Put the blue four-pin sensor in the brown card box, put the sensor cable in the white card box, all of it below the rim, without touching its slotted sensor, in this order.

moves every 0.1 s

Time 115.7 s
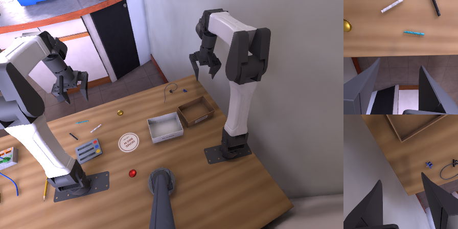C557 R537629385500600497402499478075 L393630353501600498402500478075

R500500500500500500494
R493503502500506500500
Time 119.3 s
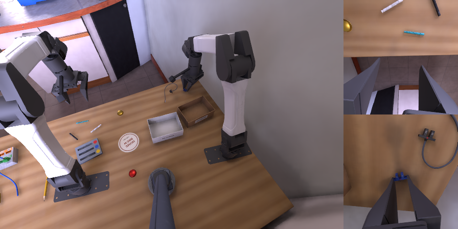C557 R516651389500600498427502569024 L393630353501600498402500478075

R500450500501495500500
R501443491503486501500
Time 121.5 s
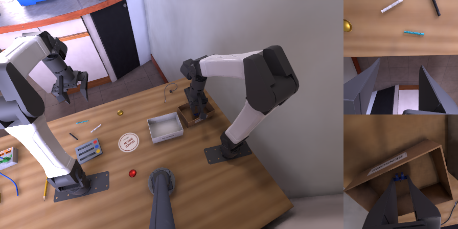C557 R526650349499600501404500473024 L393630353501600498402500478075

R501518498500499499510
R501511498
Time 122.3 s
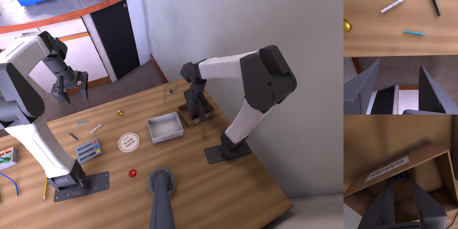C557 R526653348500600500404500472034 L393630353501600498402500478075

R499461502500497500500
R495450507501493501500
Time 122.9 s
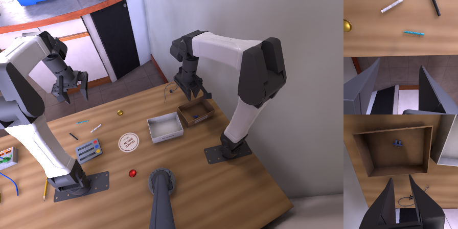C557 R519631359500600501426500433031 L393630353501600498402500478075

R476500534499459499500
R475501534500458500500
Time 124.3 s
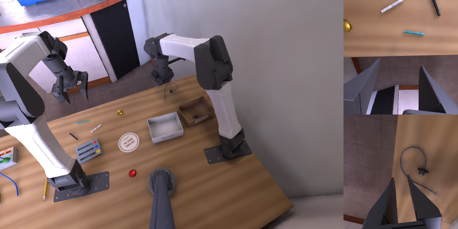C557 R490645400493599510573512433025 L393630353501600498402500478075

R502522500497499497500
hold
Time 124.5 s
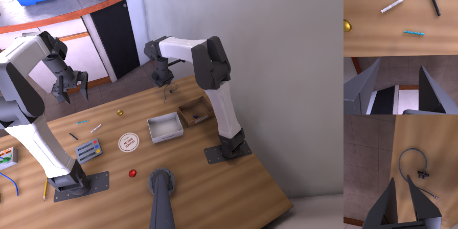C557 R490647400494599509574511433025 L393630353501600498402500478075

R501508500
hold
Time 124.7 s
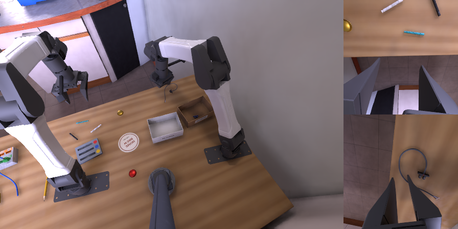C557 R490647400494599509574511433025 L393630353501600498402500478075

R501508501
R501512502
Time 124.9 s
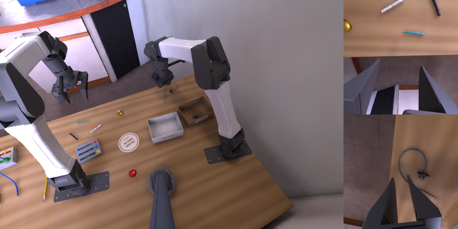C557 R490648400494599509574510433025 L393630353501600498402500478075

R500517504498499499500
R501521504498499498500
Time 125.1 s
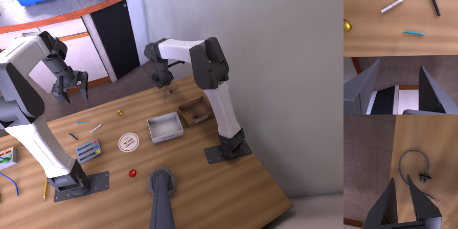C557 R490651400495600507574509433025 L393630353501600498402500478075

R501521504498500498500
R500517504
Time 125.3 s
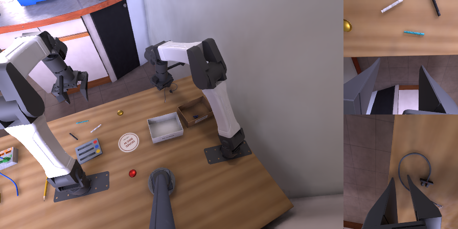C557 R490653400496600507574508433025 L393630353501600498402500478075

R500514503499500499500
hold
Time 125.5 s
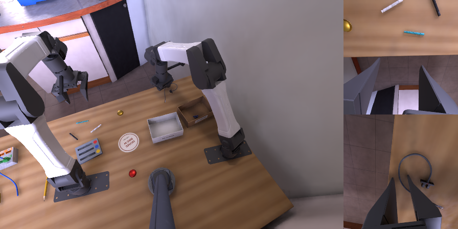C557 R490654401496600506574507433025 L393630353501600498402500478075

R501511503499500499481
hold
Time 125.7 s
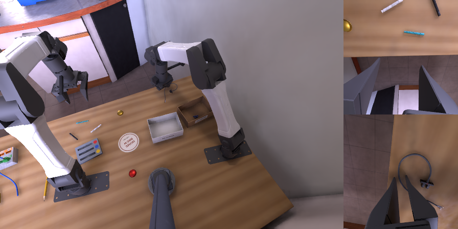C557 R490654400496600506574507433018 L393630353501600498402500478075

hold
hold
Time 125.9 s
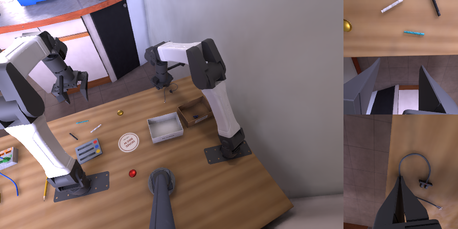C557 R491655400497600505574506433002 L393630353501600498402500478075

R498510505500500500497
hold
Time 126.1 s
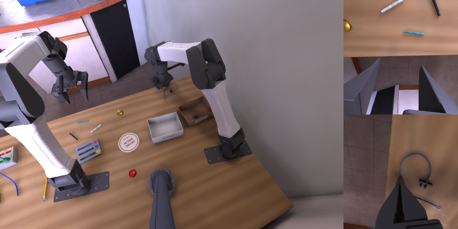C557 R491655400497600505574506433000 L393630353501600498402500478075

R499510505500500501506
hold
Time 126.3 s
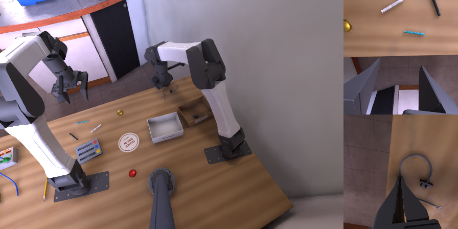C557 R491655400496600505574506433003 L393630353501600498402500478075

hold
R499510503500500500497
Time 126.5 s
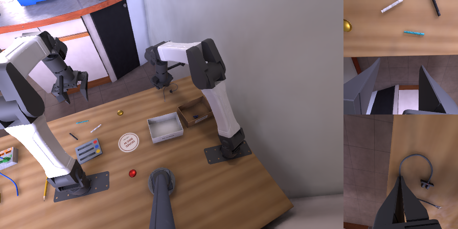C557 R490655400496600505574506433002 L393630353501600498402500478075

hold
R500510503500500500506
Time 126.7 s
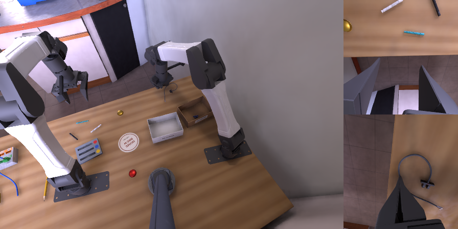C557 R490654401496600506574507433000 L393630353501600498402500478075

hold
hold
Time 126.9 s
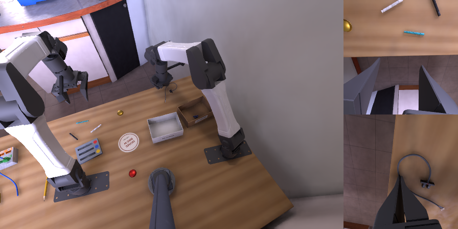C557 R490654401496600506574507433002 L393630353501600498402500478075

hold
hold
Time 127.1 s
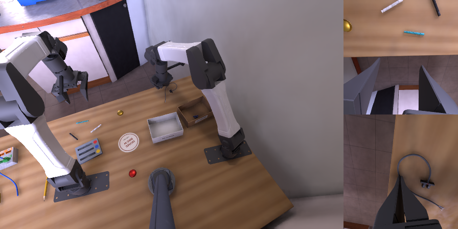C557 R490654401496600506574507433002 L393630353501600498402500478075

hold
R500500501500500501500
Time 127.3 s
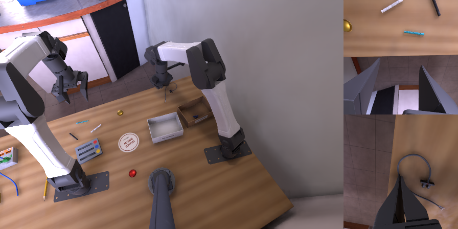C557 R490654401496600506574507433002 L393630353501600498402500478075

R500488502502500503500
R499473502504499508500
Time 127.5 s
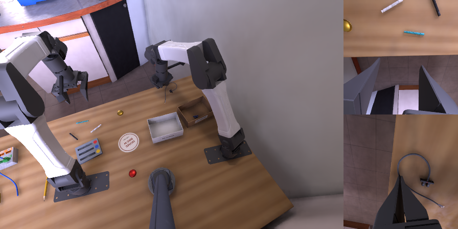C557 R490653401494600507574509433002 L393630353501600498402500478075

R499458503507499514500
R497443504513500522500
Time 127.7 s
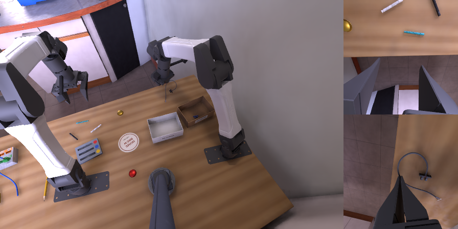C557 R490648401487599509573515434002 L393630353501600498402500478075

R495436504517500525500
R496436500515501521500
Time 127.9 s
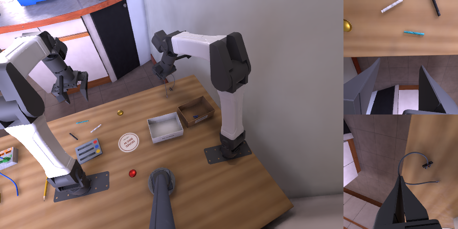C557 R489632402468592523567539437002 L393630353501600498402500478075

R498440496510503514500
R500444488505506506500
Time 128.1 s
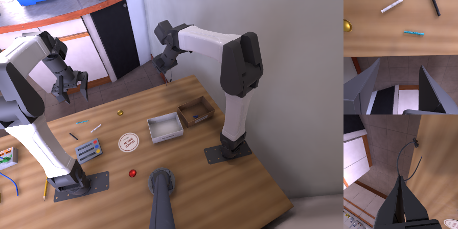C557 R488624402462588528563547438002 L393630353501600498402500478075

R502445479501509502500
R500447468500511501500
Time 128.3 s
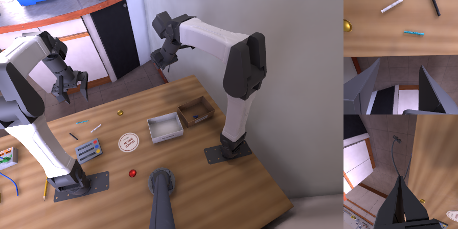C557 R489613397464588530558547433002 L393630353501600498402500478075

R501453458501512501497
R502463450501513500500
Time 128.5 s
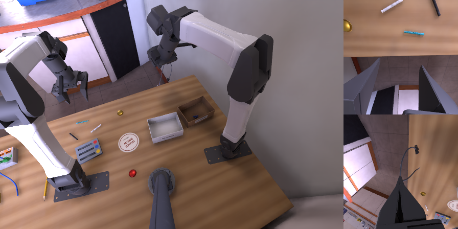C557 R489605388467588533553546429000 L393630353501600498402500478075

R503473446501514500506
R503484444500515500500
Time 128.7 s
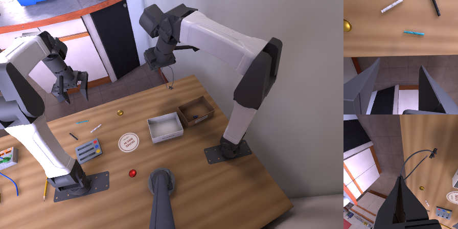C557 R488601377470588536546547424002 L393630353501600498402500478075

R504493441500516500497
R505499440499515499500
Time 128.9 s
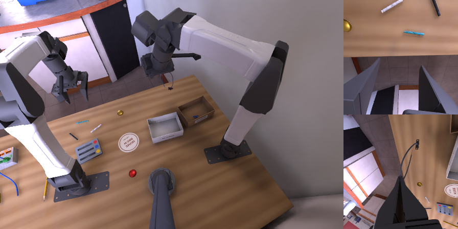C557 R488600366474588539538546420000 L393630353501600498402500478075

R506502440499515498505
R506502441499514498500
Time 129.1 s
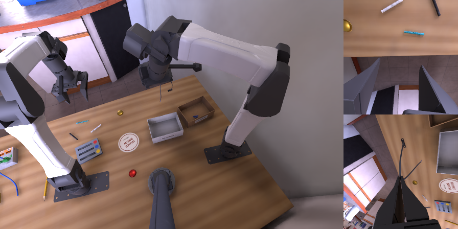C557 R488601354478589540530545416003 L393630353501600498402500478075

R506502442500514499500
R506501447500512500500
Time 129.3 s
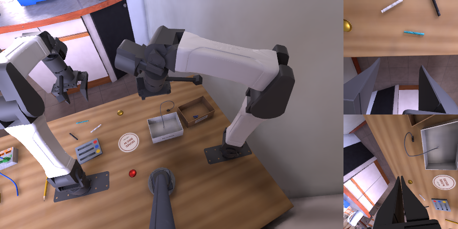C557 R488602343482589541523544413003 L393630353501600498402500478075

R506500454500510500500
R505500463500507499500
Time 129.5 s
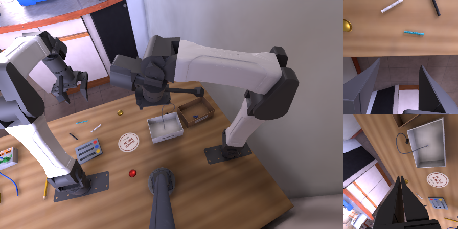C557 R490602334485590541518544412003 L393630353501600498402500478075

R503499470500505500500
R500499479500503500500
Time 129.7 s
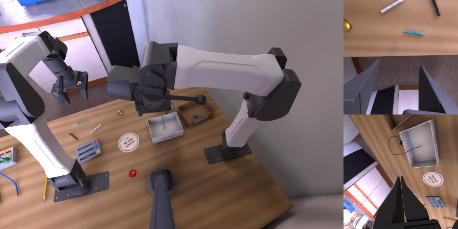C557 R490602329486590541515543411003 L393630353501600498402500478075

R499500487501502500500
R499500494
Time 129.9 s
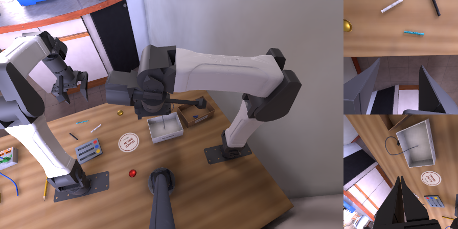C557 R490602326486590542514544411003 L393630353501600498402500478075

R499500498
hold
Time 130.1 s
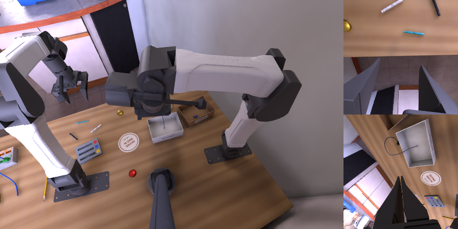C557 R490602326486590542514544411003 L393630353501600498402500478075

hold
R497506510497496496523
